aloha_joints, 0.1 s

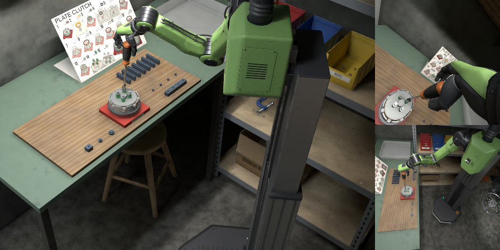R joints 14 29 118 -101 36, 494 -360 1160, -1 -13 -99, 80 -60 8, 54, tips 15 12 125, 24 81 125, 7 81 125, -10 40 66. Torso joints 933. Base. Camera 177 1252 2317, 3 -73 -69, -100 -8 4
[0.236, 0.510, 2.060, -1.769, 0.627, 0.56, 0.015, 0.012, 0.125, 0.024, 0.081, 0.125, 0.007, 0.081, 0.125, -0.010, 0.040, 0.066, 0.933, 0.000, 0.000, 0.000]

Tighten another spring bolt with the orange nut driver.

[0.236, 0.506, 2.060, -1.761, 0.594, 0.56, 0.015, 0.012, 0.125, 0.024, 0.081, 0.125, 0.007, 0.081, 0.125, -0.010, 0.040, 0.066, 0.933, 0.000, 0.000, 0.000]
